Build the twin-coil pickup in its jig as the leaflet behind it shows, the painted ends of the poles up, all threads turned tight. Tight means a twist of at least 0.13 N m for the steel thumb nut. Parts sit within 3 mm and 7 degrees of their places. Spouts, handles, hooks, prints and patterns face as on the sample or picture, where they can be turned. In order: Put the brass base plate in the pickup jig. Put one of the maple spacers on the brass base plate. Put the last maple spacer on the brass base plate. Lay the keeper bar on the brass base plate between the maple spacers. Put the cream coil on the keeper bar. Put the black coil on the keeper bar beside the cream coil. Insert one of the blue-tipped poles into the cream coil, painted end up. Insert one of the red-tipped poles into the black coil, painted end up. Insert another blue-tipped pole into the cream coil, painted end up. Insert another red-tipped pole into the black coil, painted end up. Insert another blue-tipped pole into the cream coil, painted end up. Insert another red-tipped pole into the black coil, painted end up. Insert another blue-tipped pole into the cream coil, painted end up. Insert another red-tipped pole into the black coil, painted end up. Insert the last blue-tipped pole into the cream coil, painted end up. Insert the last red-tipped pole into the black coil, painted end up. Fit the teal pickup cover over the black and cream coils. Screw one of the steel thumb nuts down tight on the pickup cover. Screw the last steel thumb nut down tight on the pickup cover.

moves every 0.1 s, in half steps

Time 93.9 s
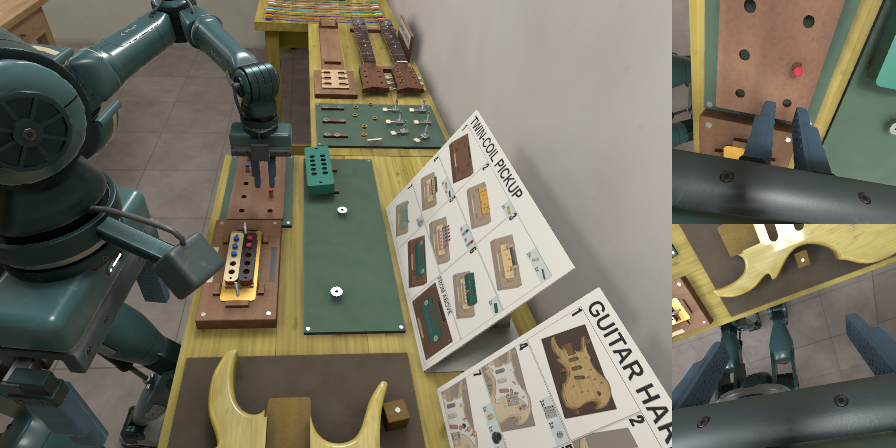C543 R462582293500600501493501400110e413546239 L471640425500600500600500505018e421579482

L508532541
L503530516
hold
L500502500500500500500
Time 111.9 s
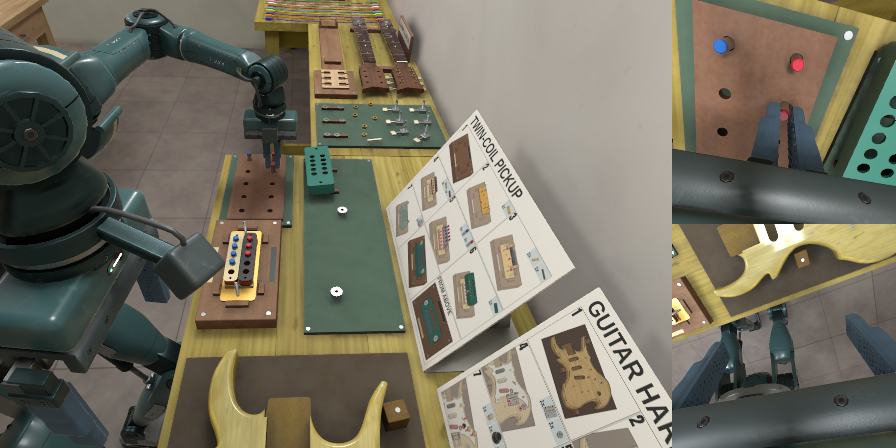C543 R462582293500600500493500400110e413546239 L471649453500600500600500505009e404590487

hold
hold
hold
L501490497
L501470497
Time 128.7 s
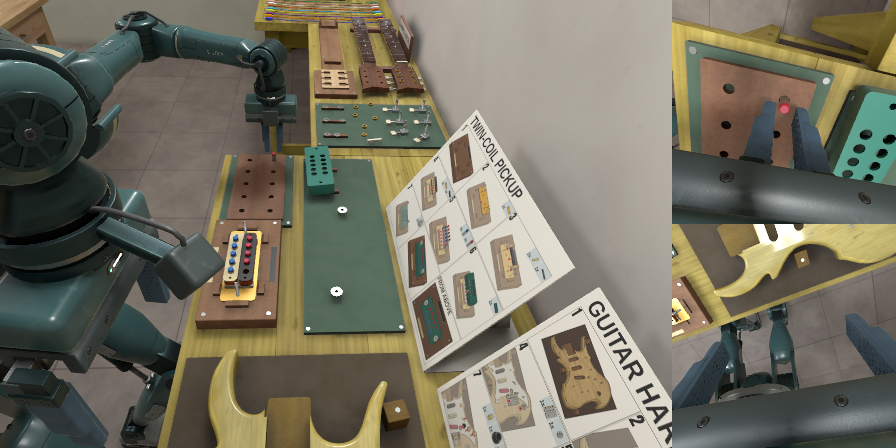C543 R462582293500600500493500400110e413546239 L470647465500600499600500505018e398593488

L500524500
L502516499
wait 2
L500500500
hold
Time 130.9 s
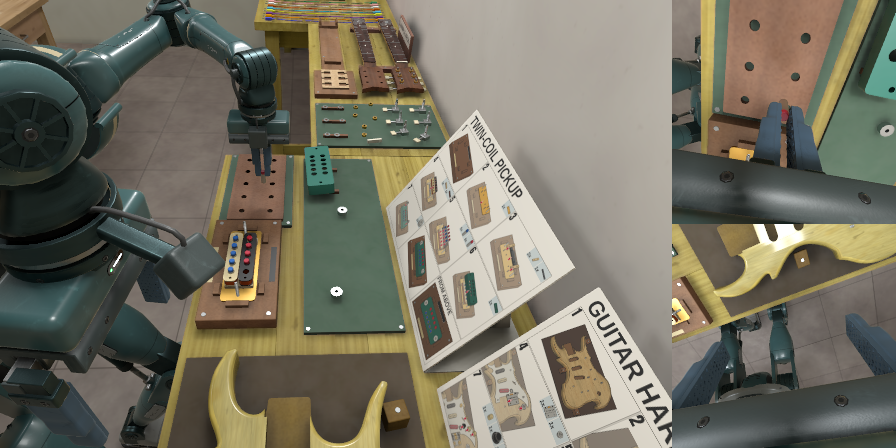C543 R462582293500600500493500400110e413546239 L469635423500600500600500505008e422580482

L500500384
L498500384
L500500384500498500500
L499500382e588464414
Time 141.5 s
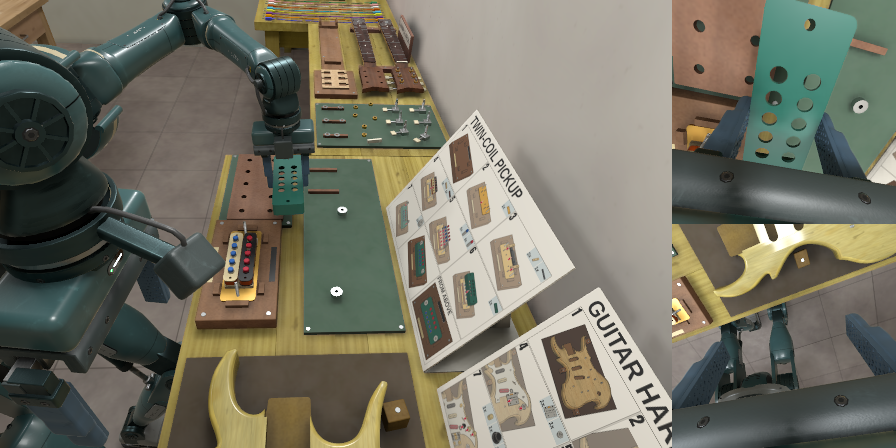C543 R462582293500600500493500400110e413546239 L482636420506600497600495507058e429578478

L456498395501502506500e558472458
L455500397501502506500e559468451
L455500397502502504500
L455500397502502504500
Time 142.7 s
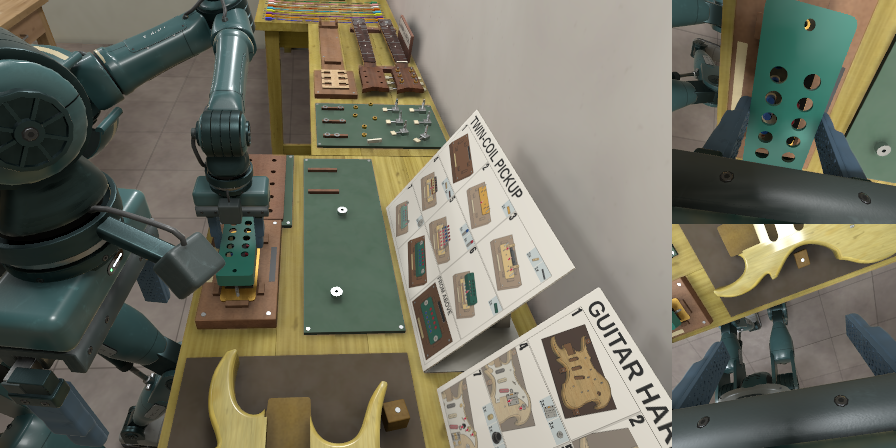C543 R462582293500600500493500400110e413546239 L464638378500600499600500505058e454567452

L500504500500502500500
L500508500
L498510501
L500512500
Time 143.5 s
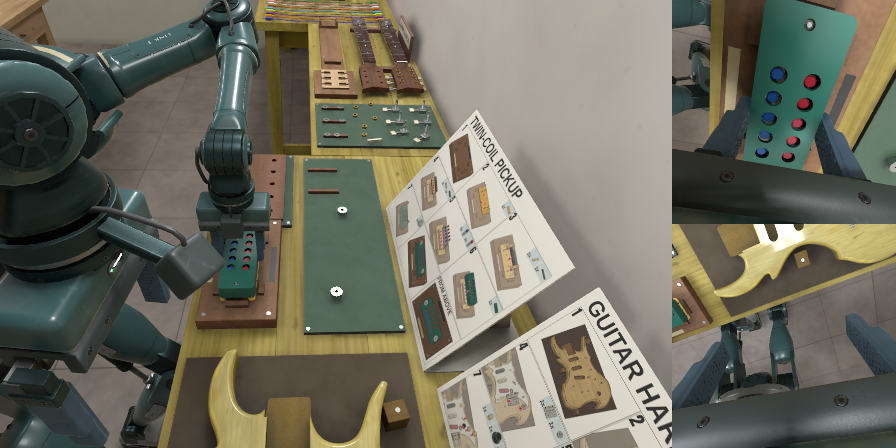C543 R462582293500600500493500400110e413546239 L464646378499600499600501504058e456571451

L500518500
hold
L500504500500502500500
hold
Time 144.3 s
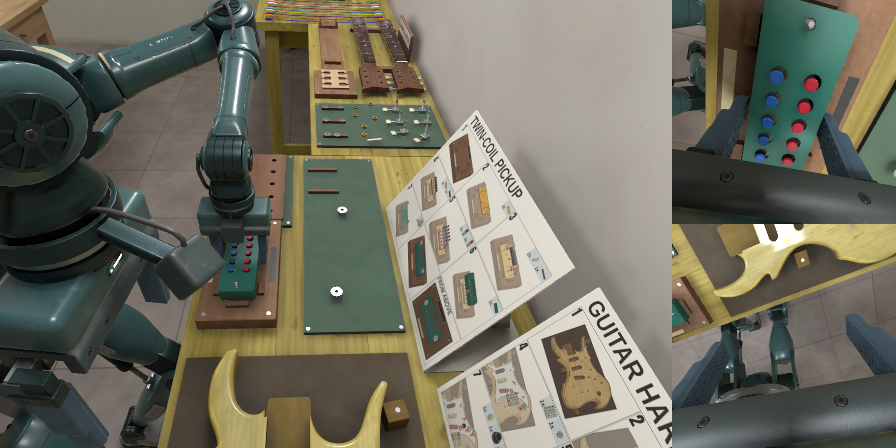C543 R462582293500600500493500400110e413546239 L464648378500600499600500504065e457573451

hold
L500496500
L500486500
L500476500
L500470500
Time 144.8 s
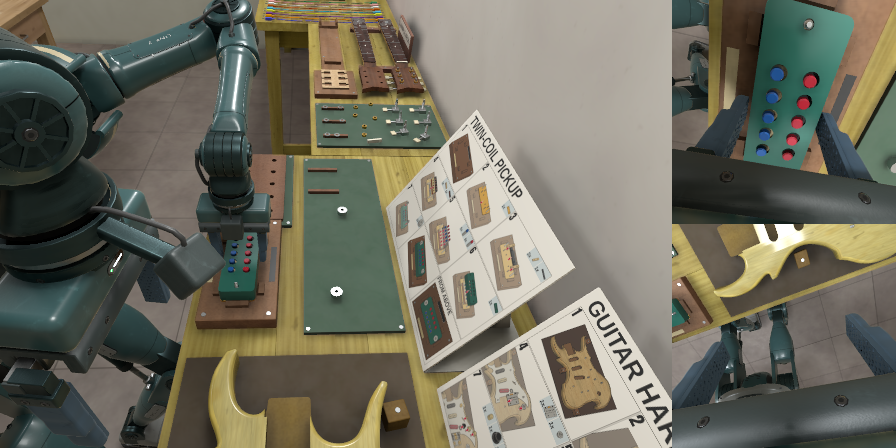C543 R462582293500600500493500400110e413546239 L464646378500600500600500504065e456572451

L500472500
L500484500
L500494500
hold
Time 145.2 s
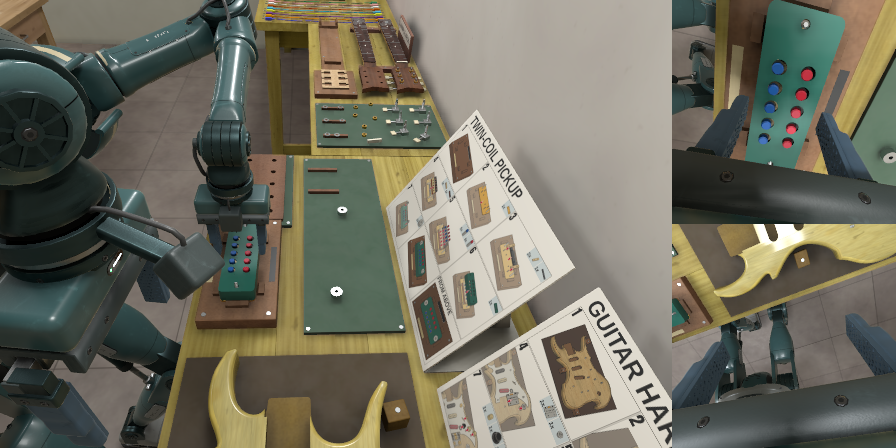C543 R462582293500600500493500400110e413546239 L464642378500600499600500504065e455570452

hold
L514494496500492500466
L533486490500482500500
L562488481500462500500e514488472
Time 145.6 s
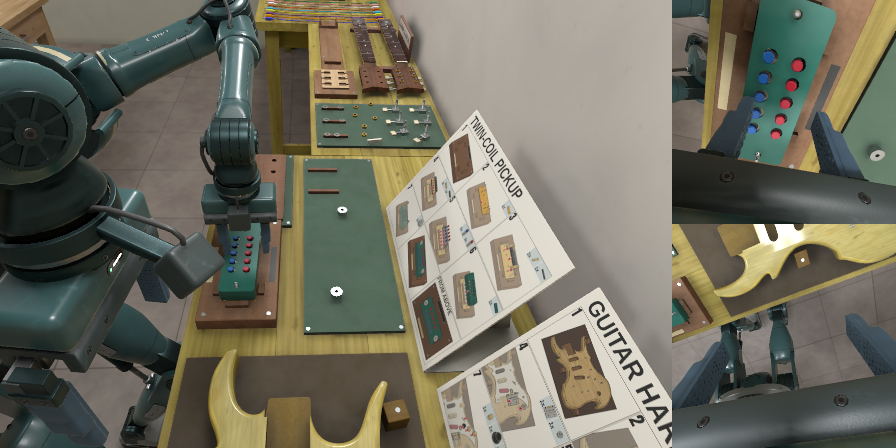C543 R462582293500600500493500400110e413546239 L469640377500600499599500513051e456569451

L585494474500444500500
L595500472500430500500
L598500473499422498500
L596502474499420498500
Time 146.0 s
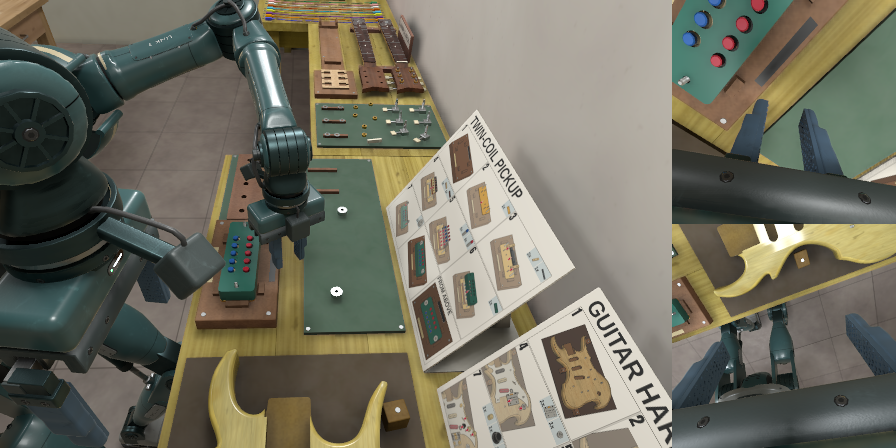C543 R462582293500600500493500400110e413546239 L488640371500600499580501560031e461569441

L595506472499420498500
L587524473500426500500
L578540478502434499500e523518439
L551548487501454497500e517522459
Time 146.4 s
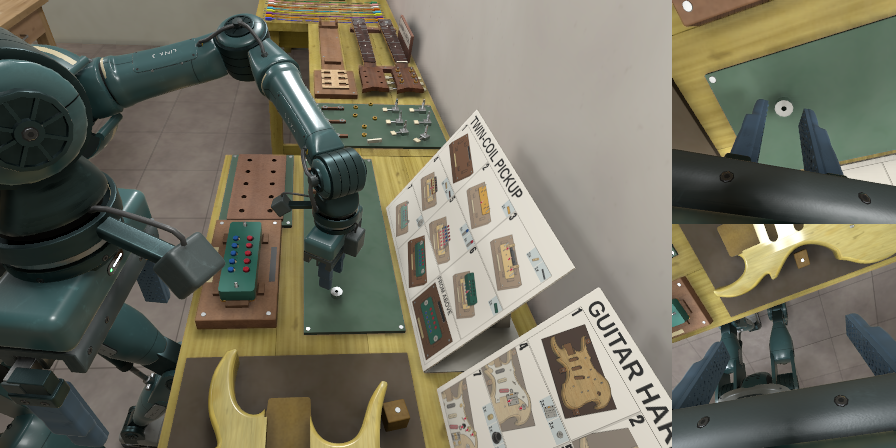C543 R462582293500600500493500400110e413546239 L506646366499600500540500591031e466572429

L523544494499472498500e509518481
L504528500e505516496
hold
hold
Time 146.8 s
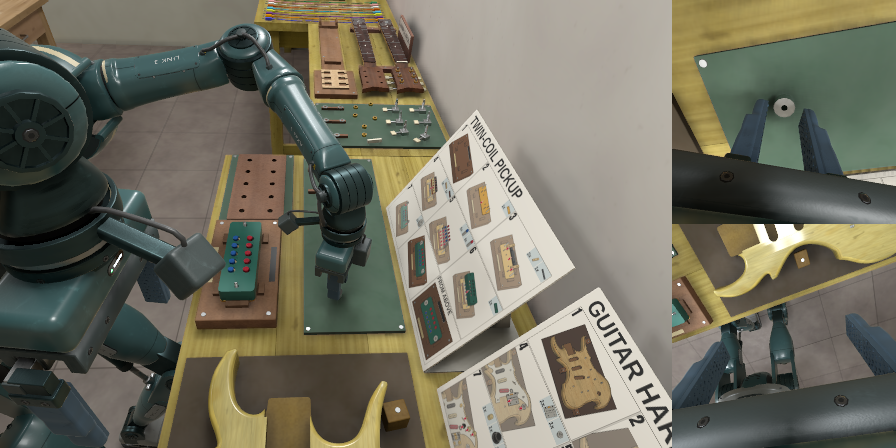C543 R462582293500600500493500400110e413546239 L507650365500600499533501594031e467575426

hold
L500500500
L500502500
L500512500
L498524501
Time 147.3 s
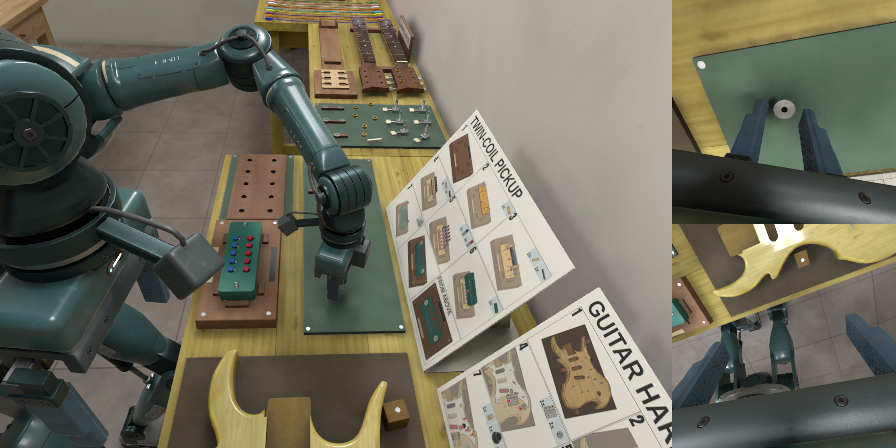C543 R462582293500600500493500400110e413546239 L507652365500600499533501594031e467576427

L498524501
L500518500
hold
hold
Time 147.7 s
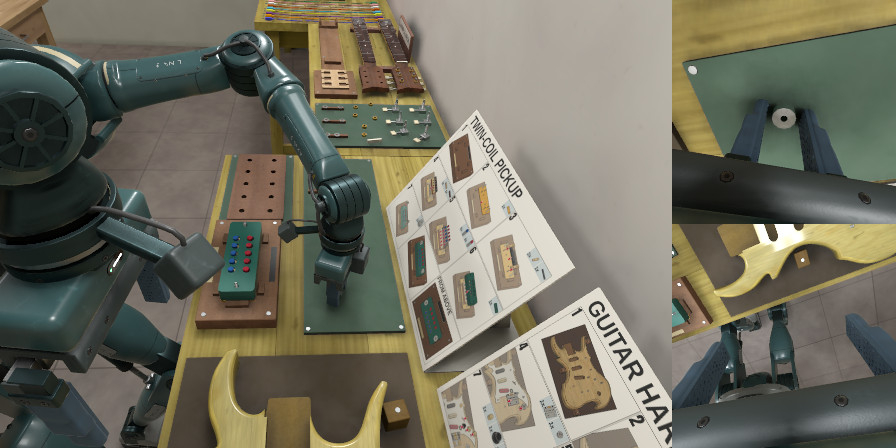C543 R462582293500600500493500400110e413546239 L507655365500600499533501594031e468578426

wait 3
L500500500502498499483
hold
L500500500500500500500
L500500500
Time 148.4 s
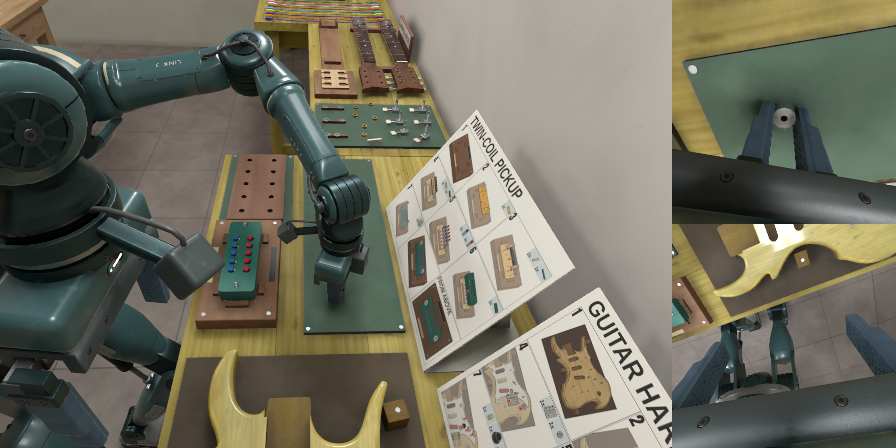C543 R462582293500600500493500400110e413546239 L507655365500600500533500594019e468578426

L498490501500496500500
L497470499500486500500
L488448497499468498500
L471430494499444498500
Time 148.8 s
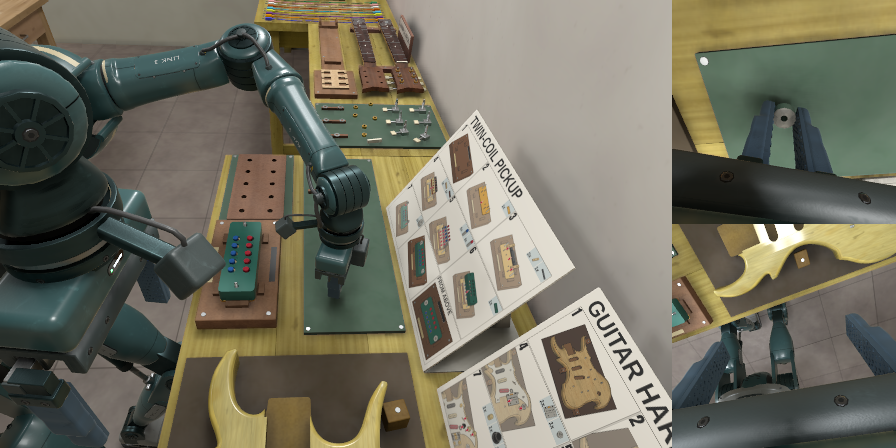C543 R462582293500600500493500400110e413546239 L506649365500600500522500598019e467574427

L451434489500428500500
L437448487498420501500e481446511
L428470487498420501500
L425484486500420500500
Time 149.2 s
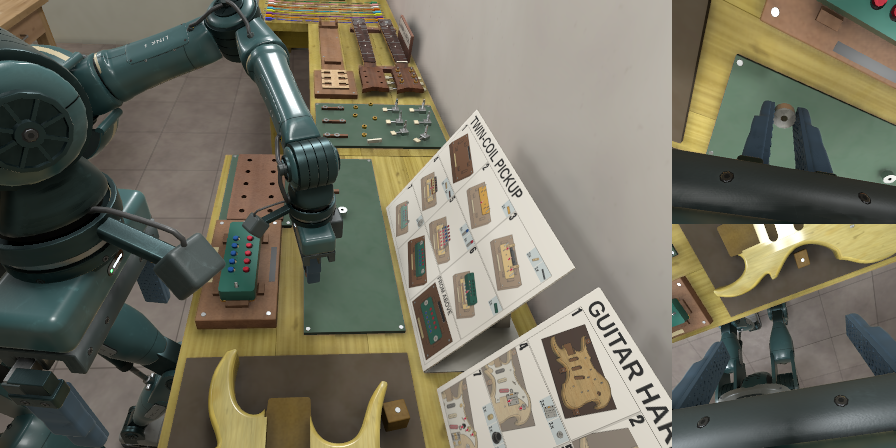C543 R462582293500600501493500400110e413546239 L494638363501600499469501595019e463563430

L424494487501420502500
L423498485498418501500
L418500485498418501500
L413500483498422501500
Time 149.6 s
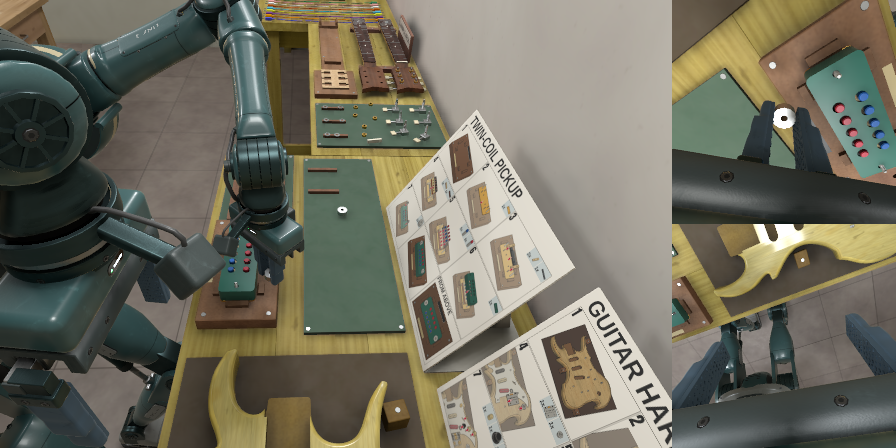C543 R462582293500600500493500400110e413546239 L477637360501600500422501562019e460556429

L421504486500434500500e485462481
L442510489500456500500e489472481
L466510493499476503500
L488506497499490503500
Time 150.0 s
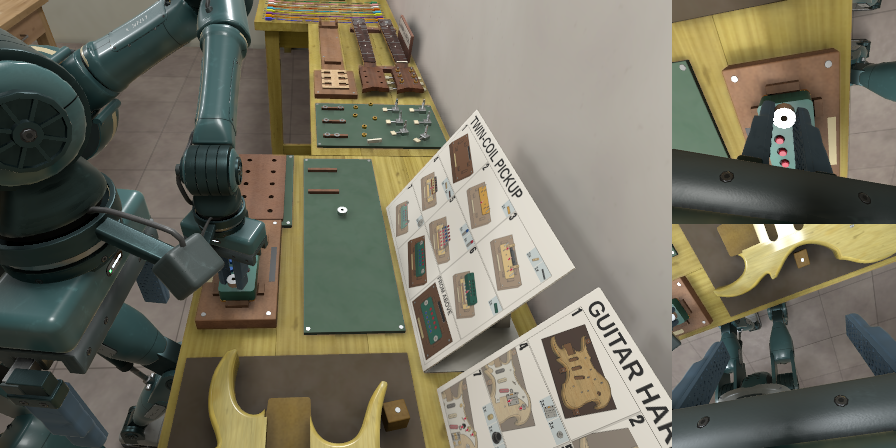C543 R462582293500600501493501400110e413546239 L465639358501600500406501534019e458551426

hold
hold
L502504510
L506506517
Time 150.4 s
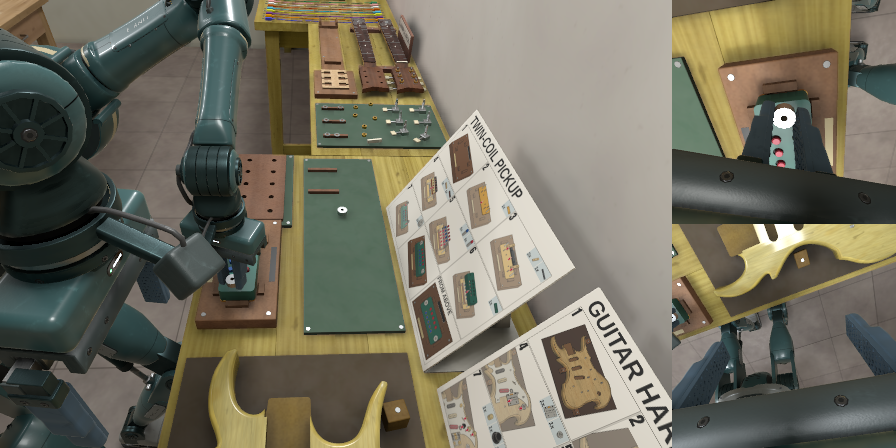C543 R462582293500600501493501400110e413546239 L464639358500600500405500531019e458551426

L505508515
L502506505
L500508500
L500508500
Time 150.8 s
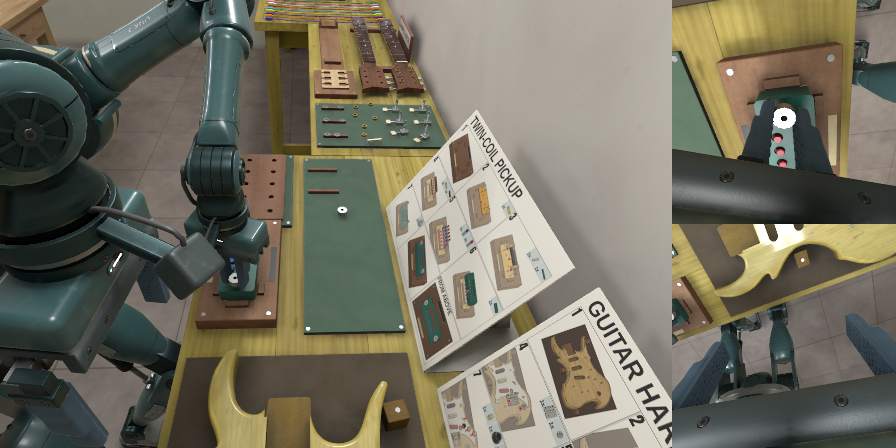C543 R462582293500600500493500400110e413546239 L465641360500600500405500531019e458552428

L500510500
L500510500
L500508500
L500502500499500498500
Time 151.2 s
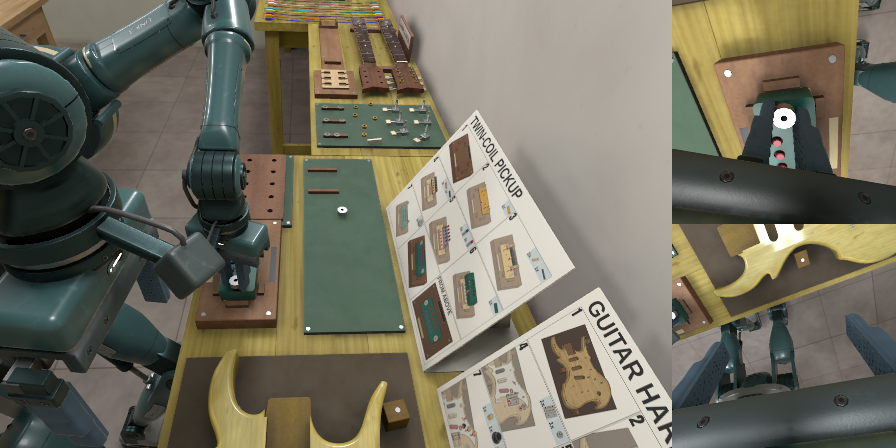C543 R462582293500600500493500400110e413546239 L465643360500600500405500531019e459553427

L500502500
hold
L500502500500508500504
L500502500500546500500
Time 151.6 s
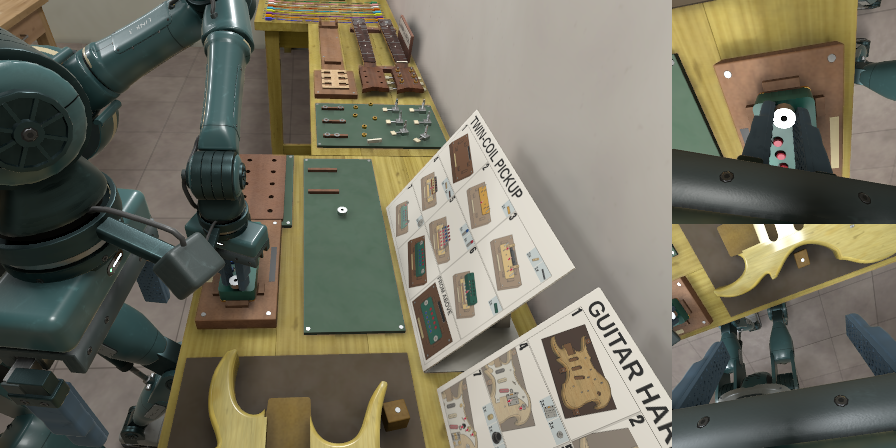C543 R462582293500600500493500400110e413546239 L465643360500600500406500533019e459553427

L500502500500586500500
L500502500502610499500
L500502500502616499500
L500502500502616499500e508520507
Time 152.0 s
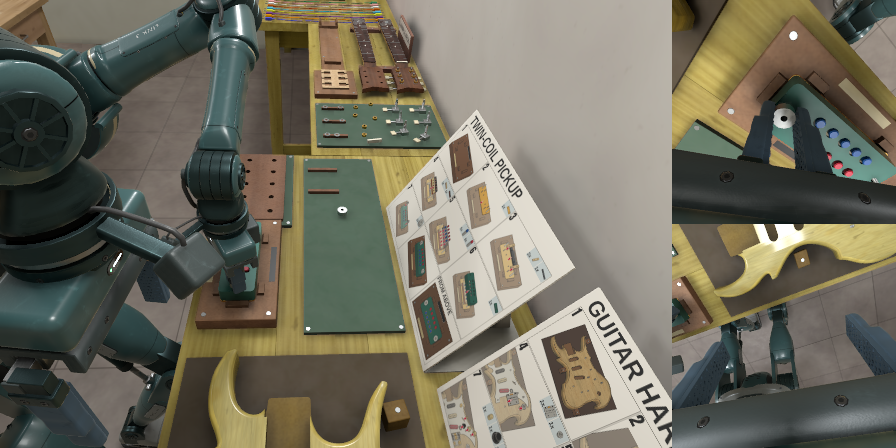C543 R462582293500600500493500400110e413546239 L465643360501600500458501591019e460558430

L500502500503616501500
L500502500503614501500
L500502500503614501500
L500502500502614499500e506518504
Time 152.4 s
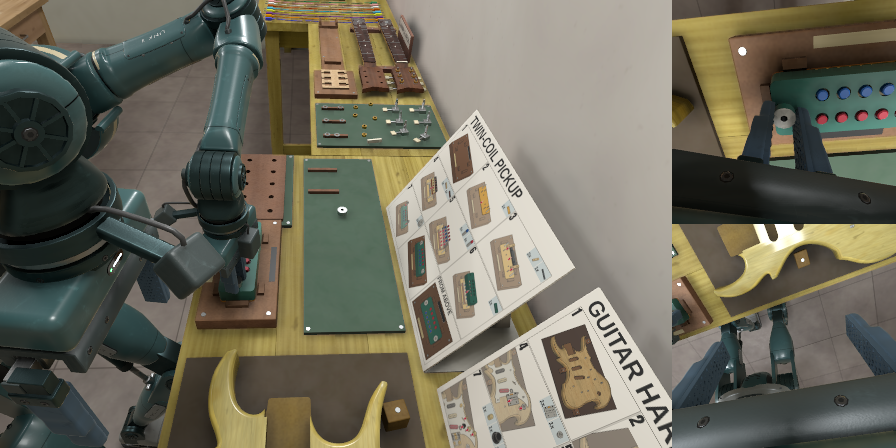C543 R462582293500600500493500400110e413546239 L465643360500600500536500593019e462562431

L500502500502616499500
L500502500502616499500
L500502500502614499500
L500502500502614499500e504514500
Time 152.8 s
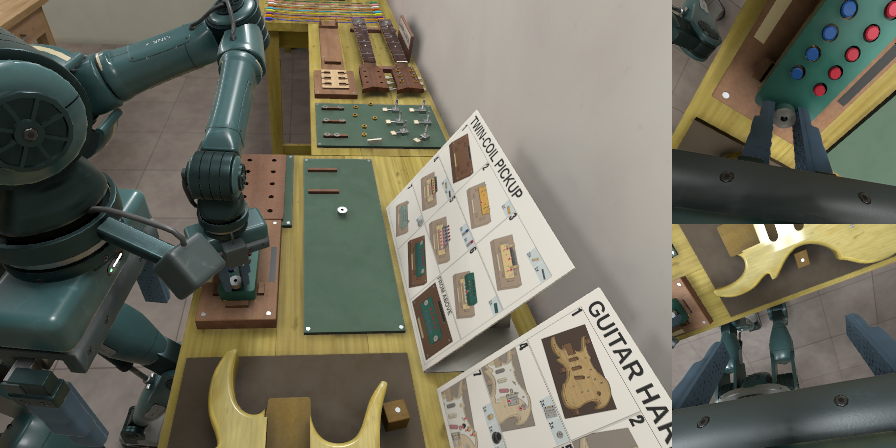C543 R462582293500600500493500400110e413546239 L465643360500600499593500536019e463566433

L500502500502614499500
L500502500502614499500
L500502500502614499500
L500502500503616501500e503512501
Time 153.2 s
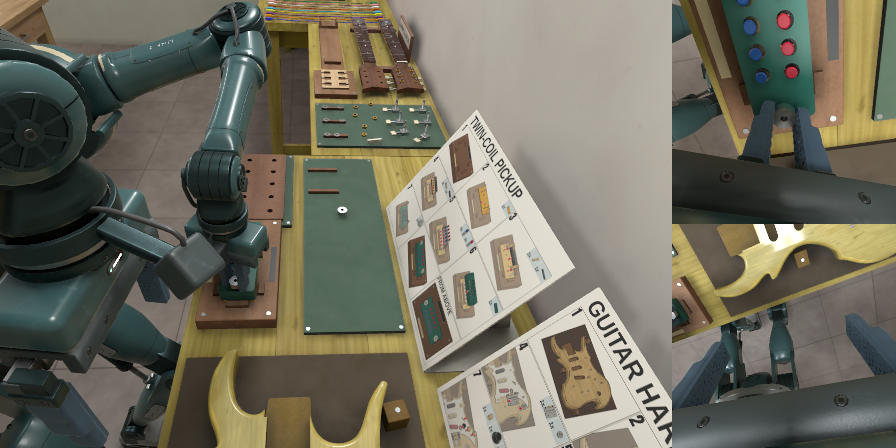C543 R462582293500600500493500400110e413545239 L465643360501600499594499467019e464569434

L498502501503616501500
L498502501503614501500
L498502501503614501500e503512503
L498502501503614501500
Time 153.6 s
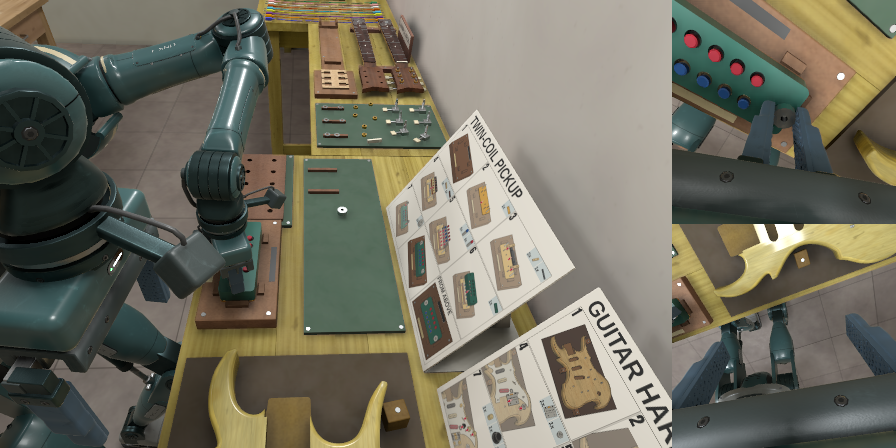C543 R462582294500600500493500400110e413546239 L465643360501600499530499405019e464572434

L498502501503614501500
L498502501503614501500e502508499
L500502500503614501500
L500502500503614501500
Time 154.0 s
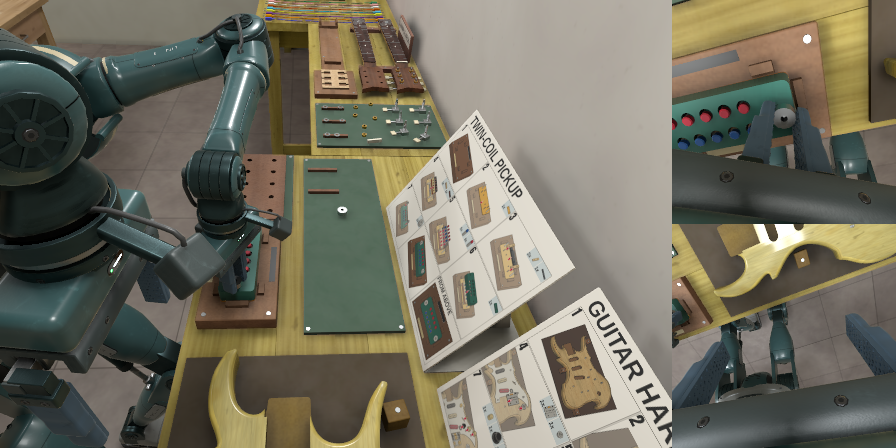C543 R462582293500600500493500400110e413546239 L465643360500600499451499413019e465574435

L500502500502612499500
L500502500502614499500e502506499
L500502500502608499500
L500502500502570499500
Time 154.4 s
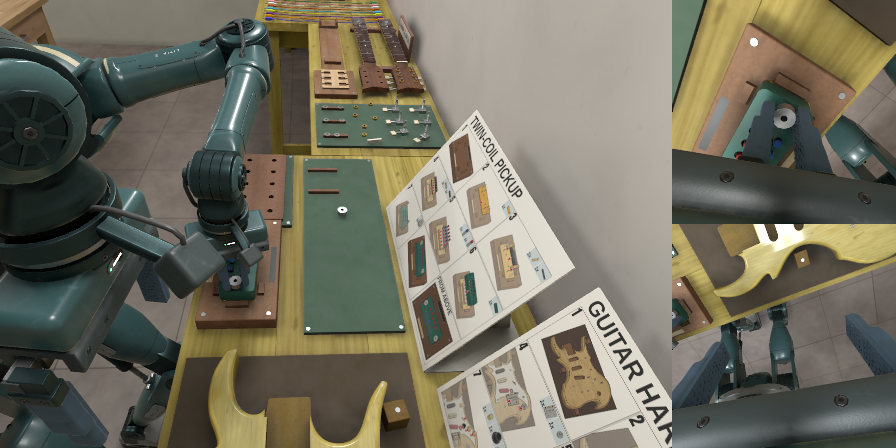C543 R462582293500600500493500400110e413545239 L465643360500600499404500471019e465576435

L500502500502526499500
hold
hold
L500502500500454500510
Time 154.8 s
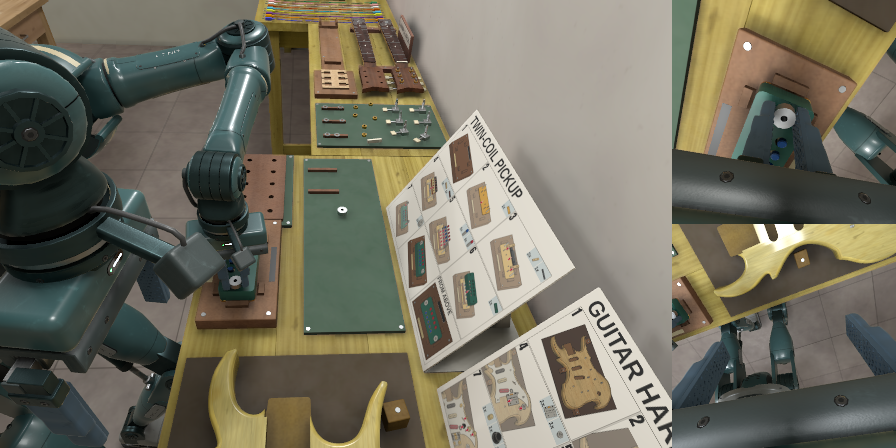C543 R462582293500600500493500400110e413545239 L465643360500600499403500476019e465576435

L499502498500408500508
L499502498499386498500e498486496
L499500498499384498500
L500498500499386498500
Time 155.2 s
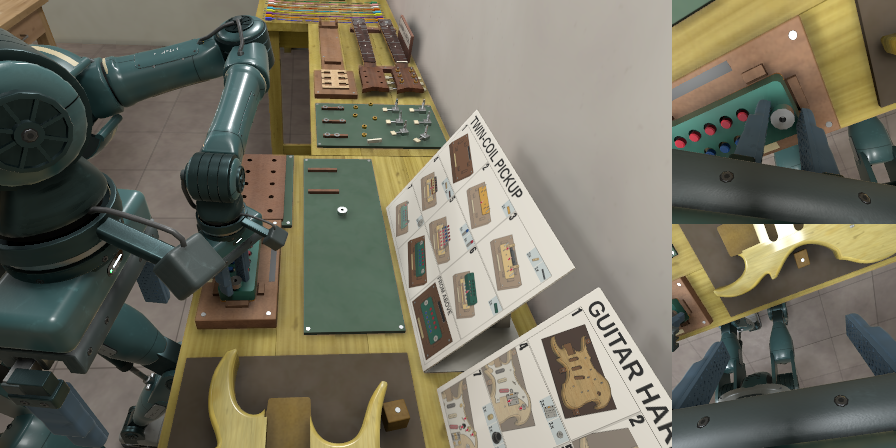C543 R462582293500600501493501400110e413546239 L464643360500600500451500413027e465574434

L500500500500384500500
L500500500500386500500e498486496
L502500499497384499500
L502498499497384499500
